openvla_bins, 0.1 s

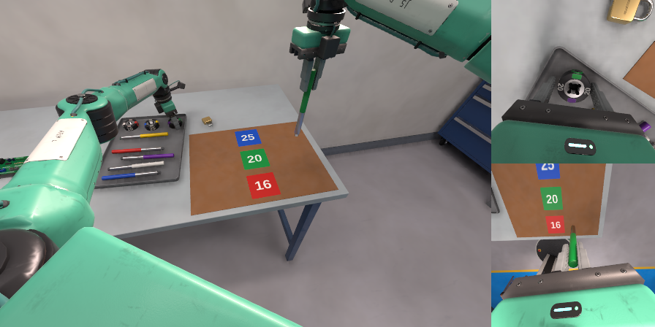R 155 -194 506, 0 68 74, 94 -25 23, 16. L -324 -188 942, 9 63 77, 52 63 -58, 70. Camera 581, 0 -68 -74

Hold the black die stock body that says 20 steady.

128 128 128 128 128 128 1 128 128 128 128 128 128 70
